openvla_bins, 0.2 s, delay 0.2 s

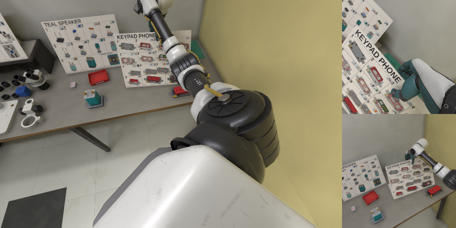R -88 -432 743, 0 50 86, -39 -80 46, 46, tips 15 16 124, 21 78 125, 5 77 125, -12 76 121, -28 78 109. Base. Head -50 60. Camera 684, 0 -50 -87

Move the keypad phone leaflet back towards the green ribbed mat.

128 122 117 128 128 128 122 128 128 128 128 128 128 128 128 128 128 128 128 128 128 128 128 128 128 128 128
